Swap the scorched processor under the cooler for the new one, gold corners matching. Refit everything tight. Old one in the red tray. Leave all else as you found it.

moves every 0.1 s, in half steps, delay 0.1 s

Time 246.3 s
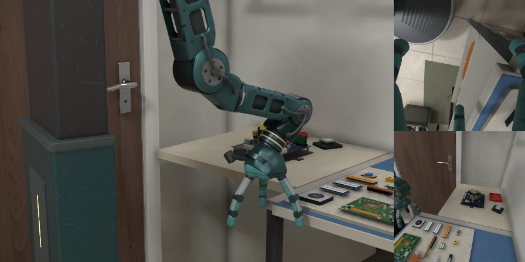C513 R534628580500600500589500545148t500416653i573542653m427542653e499543556

hold
R497492497504496492500t500506500i495497500m505497500
R495480491511488482500t500512500i490494500m510494500
R492468484514478472500t500511500i490494500m510494500
R493456479513468464500t500509500i491495500m509495500
R499450477509458465500t500506500i491495500m509495500
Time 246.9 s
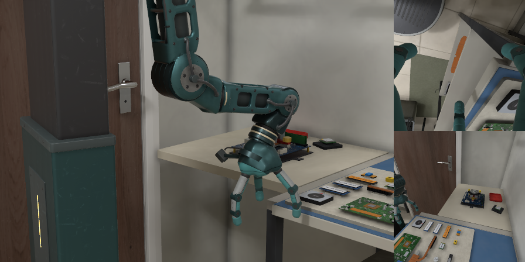C513 R534622578515599509582483555127t500428653i562536653m438536653e489545550

R509452478500450475500t500505500i491495500m509495500
R516458480491444486500t500505500i491495500m509495500
R521464480485442494500t500507500i491495500m509495500
R520466478483442500500t500508500i490494500m510494500
R518468479482442504500t500508500i490494500m510494500
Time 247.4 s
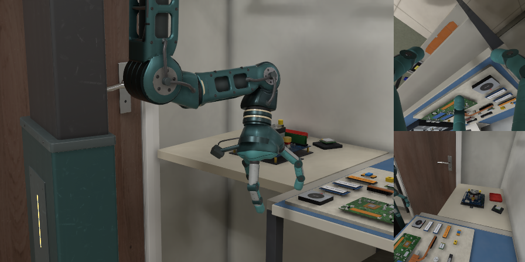C513 R537610572524596516542475587100t500438653i549528653m451528653e476545542

R516466478483442506500t500508500i490494500m510494500
R515462476483442506500t500508500i490494500m510494500
R516456473485442505500t500508500i489494500m511494500
R520450472487440505500t500509500i489494500m511494500
R523440467487440505500t500512500i489493500m511493500
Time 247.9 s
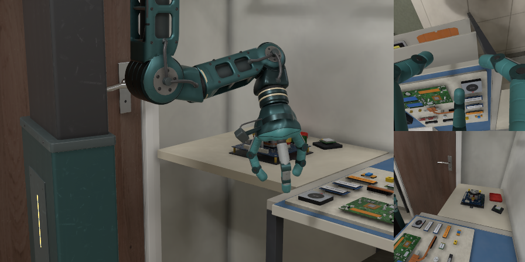C513 R542599565511599511489490599067t500451653i533519653m467519653e477545543

R525428462489442506500t500512500i489493500m511493500
R529418461489446506500t500513499i495497499m505497499
R531414460489454506500t500513499i495497499m505497499
R531416462489466506500t500513500
R530420464491476503500t500509497i486492494m514492494
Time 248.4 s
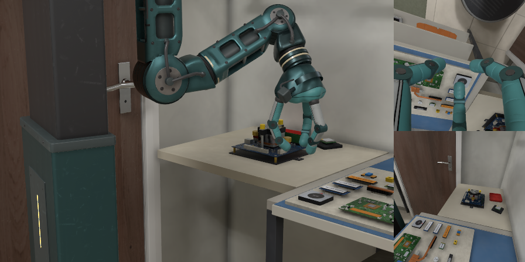C513 R549578555502600505445497583036t500471652i522513652m478512652e480545545

R526434470492484503500t500501500i499499500m501499500
R518452479494488502500t500503499i497498499m503498499
R511472488t500515494i486492492m514492492
Rt500500501i504502502m496502502
R500498500t500496503
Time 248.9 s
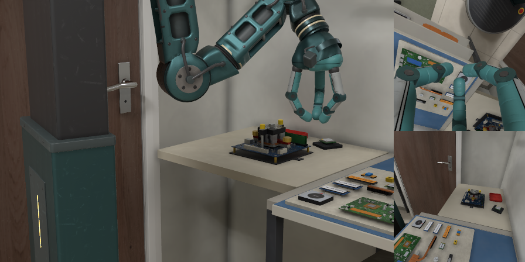C513 R554565549500600500435500576015t500481650i513507649m487507649e490545548

hold
hold
hold
hold
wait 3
B500500502
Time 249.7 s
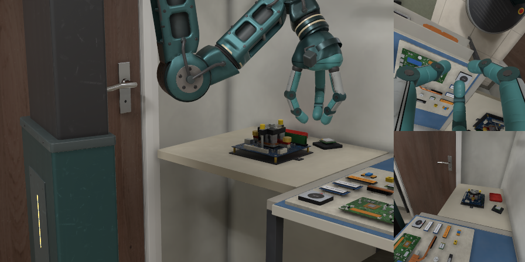C513 R554565549501600500435500576029t500477653i520511653m480511653e491545548

B500500507
B500500514
B500500522
B500500530
R499500503500498500500 B500500537
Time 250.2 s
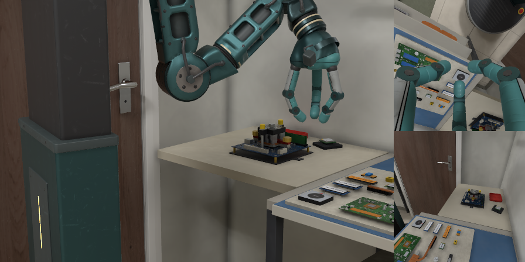C513 R554565553500600500432500573029t500477653i520511653m480511653e490545549

B500500543
B500500549
B500500555
B500500560
B500500565
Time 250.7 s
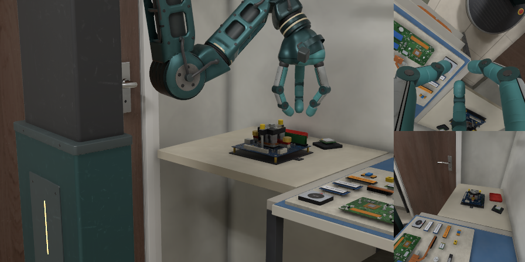C513 R549565569500600500419500559029t500477653i520511653m480511653e488545553

B500500569
B500500573
B500500577
B500500580
B500500582
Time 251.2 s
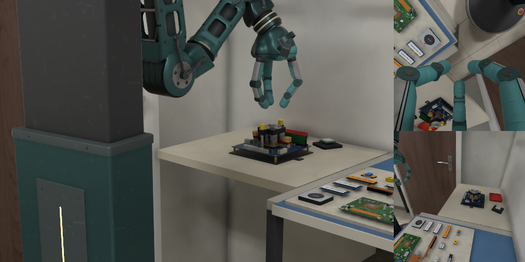C513 R537565591500600500406500534029t500477653i520511653m480511653e482545559

B500500582
B500500583
B500500584
B500500583
B500500582
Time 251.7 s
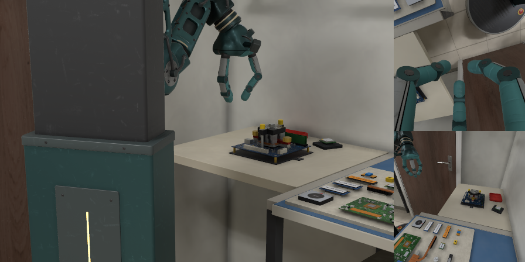C513 R517565611500600500400500503029t500477653i520511653m480511653e475545563

B500500580
B500500577
B500500573
B500500569
B500500564
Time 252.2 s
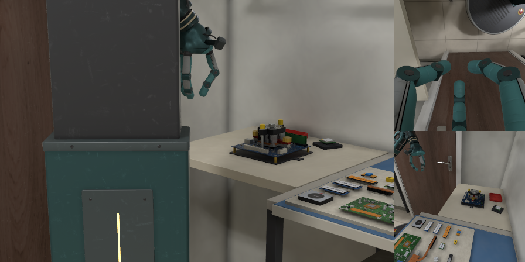C513 R493565623500600500403500474029t500477653i520511653m480511653e466545565

B500500559
B500500554
B500500549
B500500542
B500500535
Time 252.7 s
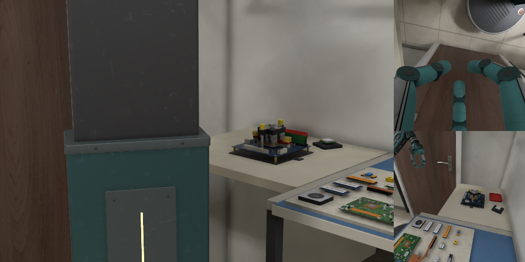C513 R474565627500600500411500455029t500477653i520511653m480511653e460545565

B500500527
B500500520
B500500513
R502500499 B500500507
B507500502
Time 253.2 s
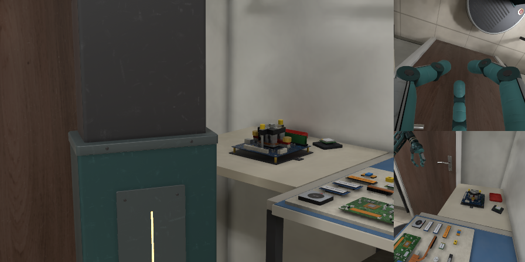C513 R467565628500600500415500447029t500477653i520511653m480511653e458545564

B521500499
B537500499
B547500499
B549500500
B545500500
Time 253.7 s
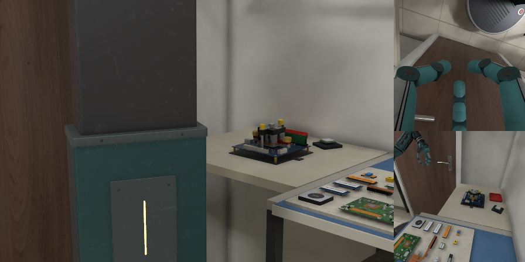C513 R463564640500600501415500447029t500477653i520511653m480511653e453545577

B533500500
B517500500
B504500497
B502500490
B505500480
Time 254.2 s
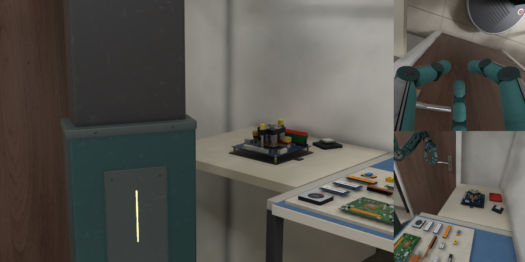C513 R459565655500600500415500448029t500477653i520511653m480511653e449545592

R500502506 B509500470
R500504513498502501500 B512500461
B516499452
B518499445
B519499439
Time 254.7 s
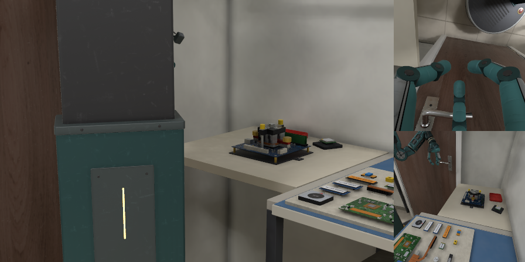C513 R470565660500600500408500461029t500477653i520511653m480511653e451545598

B521499434
B523498428
B524498425
B525498422
R502500499 B525498421
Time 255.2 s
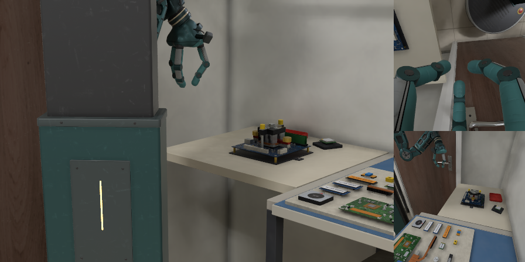C513 R493565665500600500401500487029t500477653i520511653m480511653e458545610

B525498420
B525498421
B525498422
B524498425
B523498429
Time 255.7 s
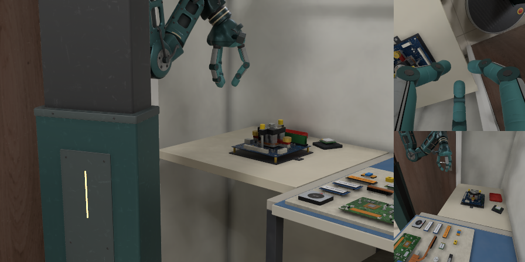C513 R519565662500600500401500517029t500477653i520511653m480511653e469545620

B521498434
B519499441
B517499448
B515499454
R498500501 B512499461
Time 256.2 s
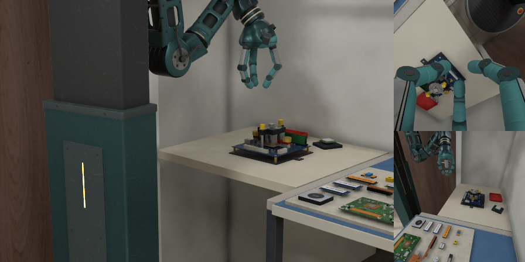C513 R538565656500600500408500539029t500477653i520511653m480511653e481545627

B509499471
B506499480
B503499489
R498498501
hold
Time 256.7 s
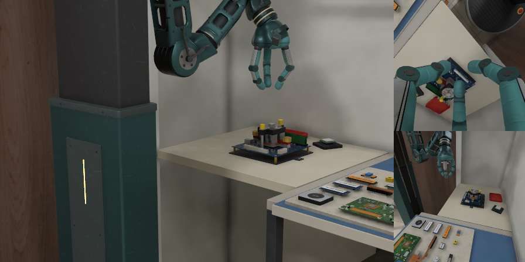C513 R545565652500600500412500547029t500477653i520511653m480511653e485545628

hold
hold
hold
R500504500 B500500500
R500518500e500518500
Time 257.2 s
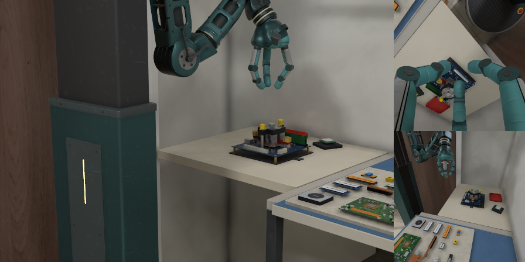C513 R544565652500600500412500547029t500477653i520511653m480511653e486545628

R500534500e501536502
R500546500e500544500
R500550500e495542498
R500548500e497542497
R500542500e500542500
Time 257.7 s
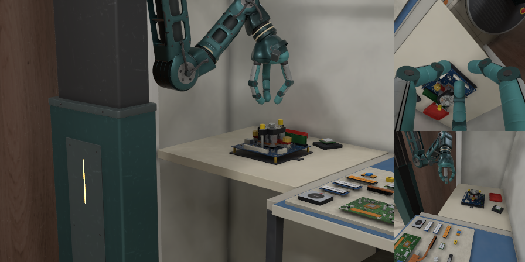C513 R544576652500600500412500547029t500477653i520511653m480511653e485553628

R500532500e505542502
R500516500e506530504
R500504500
hold
hold
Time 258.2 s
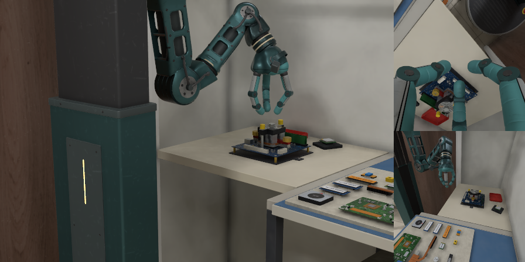C513 R544581652500600500412500547029t500477653i520511653m480511653e486562628

hold
R506506523500492500500
R515512550500482500500
R522518577500474500500
R529522596500466500500
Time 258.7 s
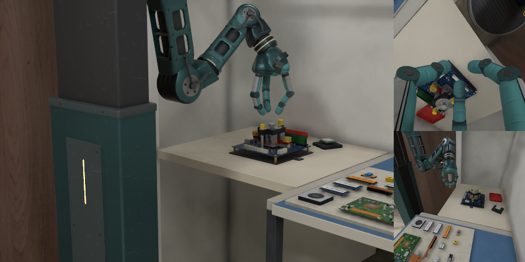C513 R546583657500600500409500541029t500477653i520511653m480511653e487561630

R531524608500462500500
R532524612502462499500
R533524614502460499500
R532526612502460499500
R531526610502460499500
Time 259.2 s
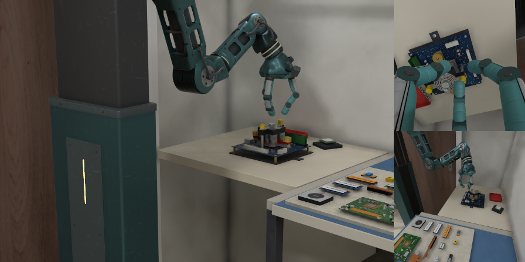C513 R555590689499600499400499504029t500477653i520511653m480511653e496558643

R531528608502462499500
R526532588502468499500
R520536565501476497500
R510536535
R503532509502496499500
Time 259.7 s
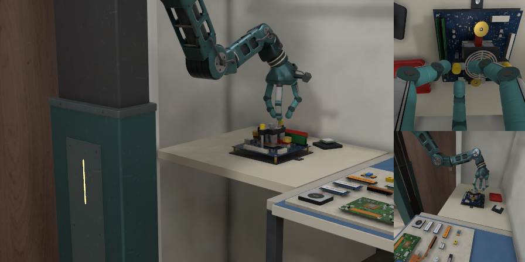C513 R561599713500600499403499475029t500477653i520511653m480511653e504551656

R502520499
hold
hold
hold
Rt500504500i498499500m503498500
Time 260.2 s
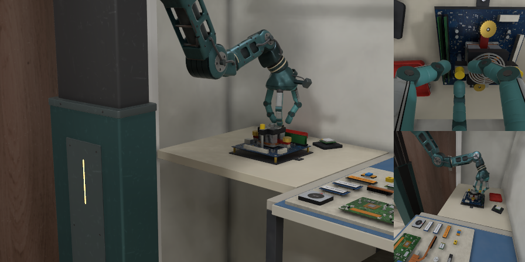C513 R561602713500600500403500475029t500477653i520511652m480511653e504551657

Rt500506500i496498500m505497500
Rt500506500i496498500
Rt500506500i496498500m505497500
Rt500506500i496498500m505497500
Rt500506500i496498500m505497500
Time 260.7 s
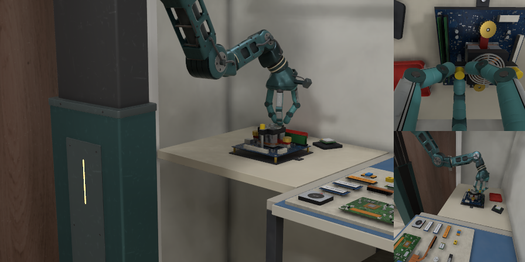C513 R561602713500600500403500475016t500485653i516509652m486508653e504551657

Ri496498500m501499499
Rt500503498i498499499m503498498
Rt500517491i482490489m520488487
Rt500529480i467481473m535480471
Rt500537471i460477459m542475456
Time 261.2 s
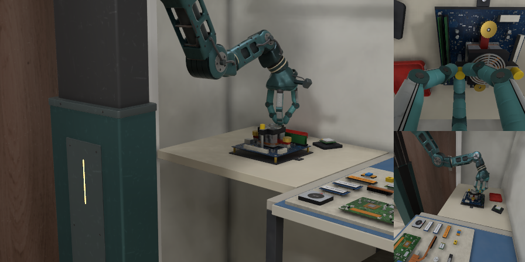C513 R562602713500600500403500475010t500488653i512507652m488507652e504551657

hold
hold
Rt500534473
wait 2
R497488499
R497482499
R497476499
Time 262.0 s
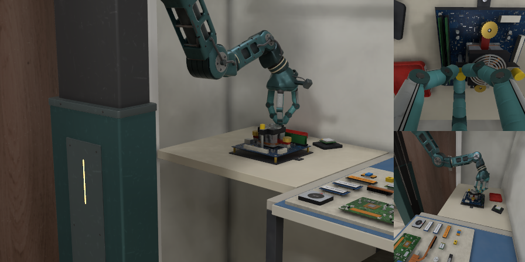C513 R562602713499600499403499475007t500490651i511507651m489506652e505551657

R494468496
R483474481t500532475m542476456
R471482465
R453492442
R436500425500500500500
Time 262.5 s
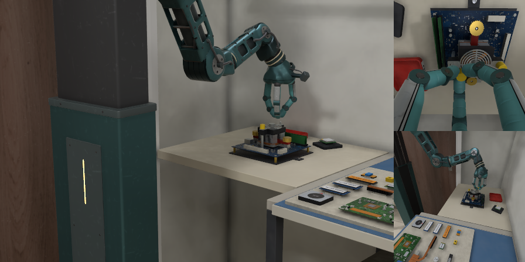C513 R558596709500600500403500475006t500491651i511507651m489506652e502553654

R426504413
R422510408
R425524411
R435542421i460478460
R453570444i460479460m542476455
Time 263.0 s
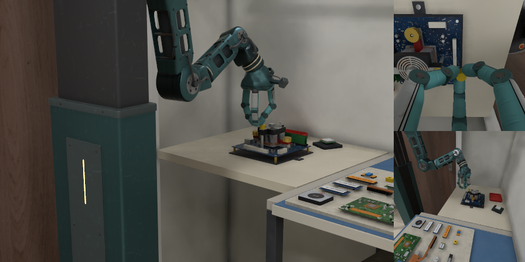C513 R539599686501600500403501475006t500491651i511507651m489506652e484561631

R472592467i460479460
R487588486t500532476i460479460
R497568497i460479460
R501546502i460479460
R500530500i460479460m542477455
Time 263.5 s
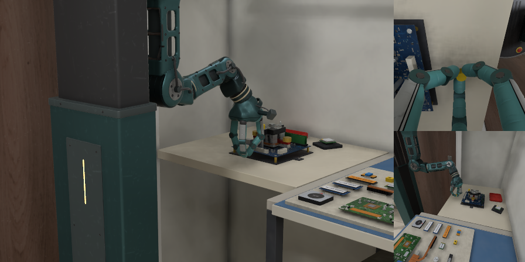C513 R532619678500600500403500475006t500491651i511507651m489506652e476562620

R500514500i460479460m542477455
Ri460479460m542477455
Ri459479460m542477457
Ri459479460m542477457
Rt500525483i466483472m535481470
Rt500509495i487493493m514493492
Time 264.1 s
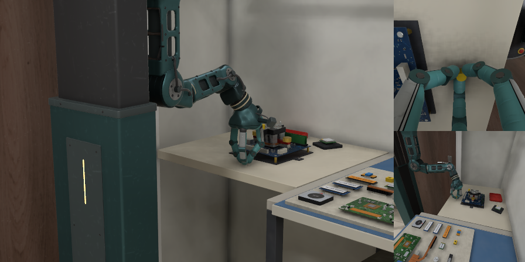C513 R532623678500600500403500475006t500491651i511507651m489506651e476562620

R500502500t500499500i500500501m500500501
Rt500499500i501500500m499500500
R500504500t500500499i501500499m499501500
Rt500500499i501501499m498501500
Rt500494499i504502499m495503500
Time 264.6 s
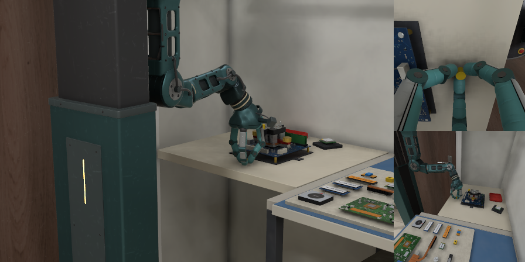C513 R532623677500600500403500475011t500488652i514508652m488507652e476562620

Rt500491500i507504500m493504500
Rt500490501i507504501m491505501
R500492500t500490502i506504502m491505502
R500476500t500491502i505503502m492504502
R506456511500502500500t500498501i501501501m498501501
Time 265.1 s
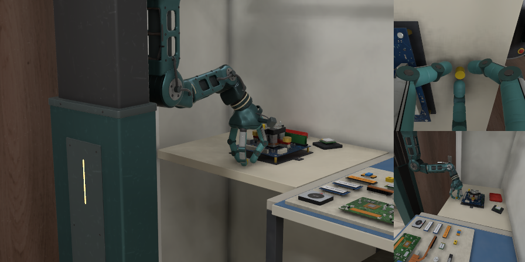C513 R532622677500600500403500475030t500477652i521512652m480512652e476562620

R517440524500506500500t500502500i498499500m502499500
R528428539500510500500
R536422551500512500500t500502500
R542420560498514501500
R545422563498516501500
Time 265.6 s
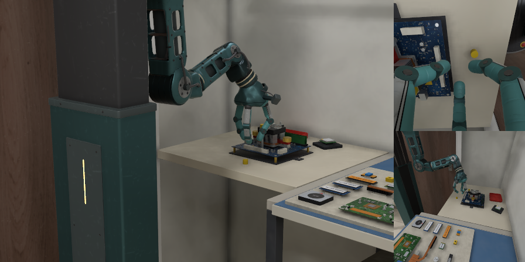C513 R537606685500600500402500481031t500476653i521512652m479512652e483562629

R538452555500514500500
R526500540500510500500
R515532520
R507536508500502500500
R501526502
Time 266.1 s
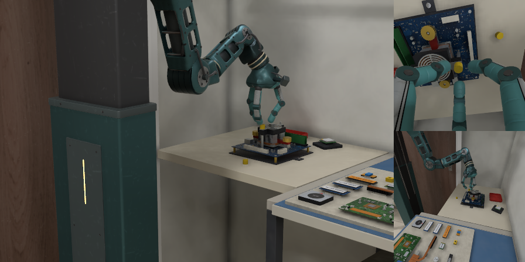C513 R546599698500600499400500492030t500476653i520512652m479512652e493558644

hold
hold
hold
Rt500505500i496498500m504498500
hold
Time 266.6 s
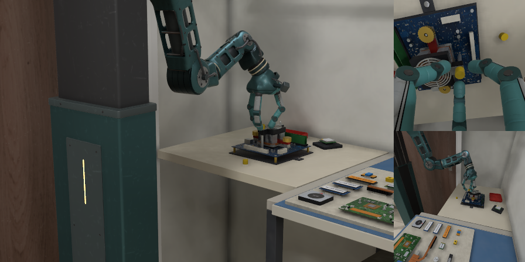C513 R546602698500600500400500492030t500477653i520512652m480512652e492558643

Rt500505500i496497500m504497500
Rt500505500i496497500m504497500
Rt500505500i496497500m504497500
Rt500505500i495497500m505497500
Rt500505500i495497500m505497500
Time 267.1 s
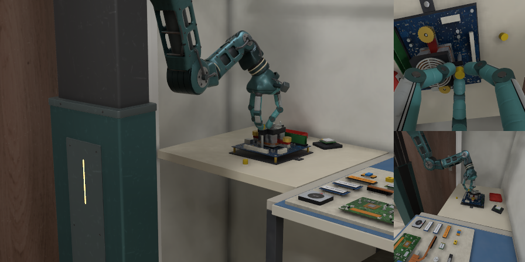C513 R546602698500600500400500492014t500485653i514508653m486508653e492558643

Rt500501500i499500500m505497500
Rt500514492i482490488m518490488
Rt500527481i467481471m533481471
Rt500536471i458476455m541476454
Rt500535473i459477458m541477456
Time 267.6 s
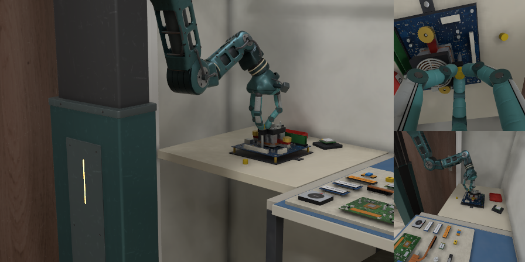C513 R546602698500600499400500492008t500489651i511506651m489506652e492558643

hold
Rt500533475
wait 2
R498490501
R498484501
R500476500
R497470499
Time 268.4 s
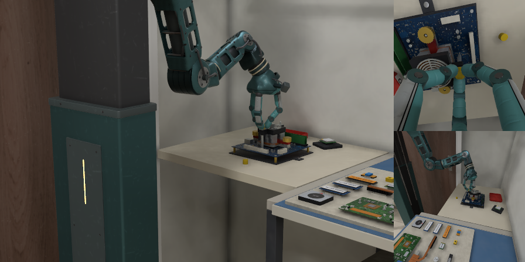C513 R546601698500600499400500492007t500490651i511506651m489506652e492559643

R480480490
R465494484
R446528478
R430562473
R421578468
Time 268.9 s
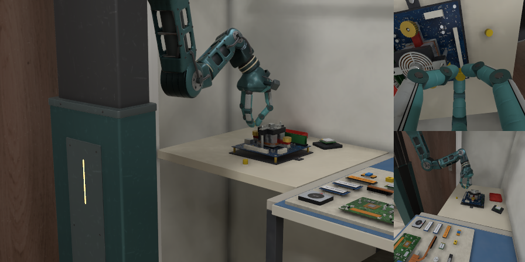C513 R539600695500600500400500492007t500490651i511506651m489506652e488560639

R426578468
R444570477
R466558486
R485542494
R495530498t500532476i460478459m541477455
